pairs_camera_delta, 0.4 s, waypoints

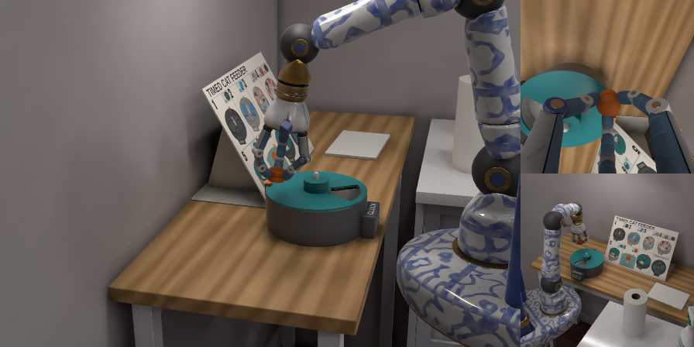R 35 -6 1400, -15 92 36, -82 -32 48, 26, tips 0 -20 145, 20 12 146, -18 11 146. Base. Camera 641, -2 -93 -36

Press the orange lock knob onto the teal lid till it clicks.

position x=+69 y=-34 z=+47 rotation rx=-0.9 ry=+10.7 rz=-3.4 grip=+7 thumb thumb_x=+0 thumb_y=+36 thumb_z=-26 index index_x=-43 index_y=-26 index_z=-43 middle middle_x=+43 middle_y=-25 middle_z=-43 | base forward=+0 left=+0 turn_left=+0.0
